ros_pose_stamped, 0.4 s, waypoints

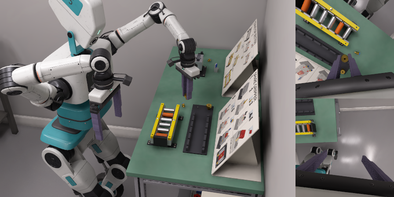R 381 -336 1145, 0 0 -100, 0 -100 0, 128. L 497 182 967, 0 0 -100, -79 61 0, 24. Base. Camera 948 -1203 1956, -35 74 -57, 92 40 -5
right_pose: {position: {x: 0.3809, y: -0.3364, z: 1.1453}, orientation: {x: 1.000, y: 0.000, z: 0.000, w: 0.000}}
right_gripper: {position: 0.1280}
left_pose: {position: {x: 0.4972, y: 0.1823, z: 0.9672}, orientation: {x: -0.443, y: 0.896, z: 0.001, w: 0.001}}
left_gripper: {position: 0.0240}
base: {forward: 0.0000, left: 0.0000, turn_left: 0.000}

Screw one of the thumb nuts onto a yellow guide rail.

right_pose: {position: {x: 0.3809, y: -0.3365, z: 1.1453}, orientation: {x: 1.000, y: 0.000, z: 0.000, w: 0.000}}
left_pose: {position: {x: 0.4376, y: 0.0807, z: 0.9679}, orientation: {x: -0.609, y: 0.793, z: 0.000, w: 0.002}}
left_gripper: {position: 0.0000}
